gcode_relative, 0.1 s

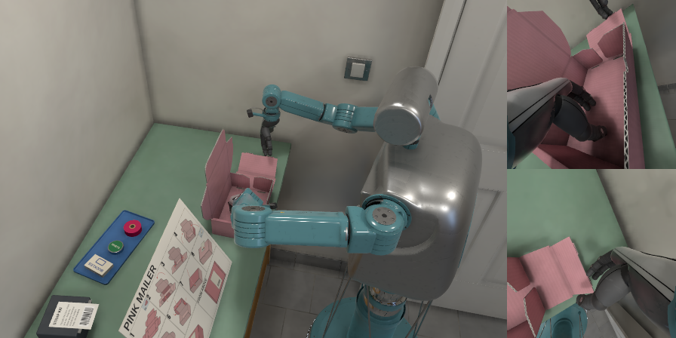R 555 -208 907, -39 53 -75, 44 -60 -66, 42, tips 15 17 124, 21 72 125, 4 77 125. L 526 79 838, 0 0 -100, -77 64 -1, 46, tips 15 -16 124, 21 -77 126, 4 -77 126. Base. Camera 19 1036 2085, 32 -66 -68, -90 -44 1

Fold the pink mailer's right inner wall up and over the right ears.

T1 G91 G1 X2.3 Y-8.5 Z-15.7 A0.0 B0.0 C0.0 S42.7
T1 M100 (index) 0.6 1.1 -0.8
T2 G91 G1 X0.0 Y0.0 Z0.0 A0.0 B0.0 C0.0 S31.7
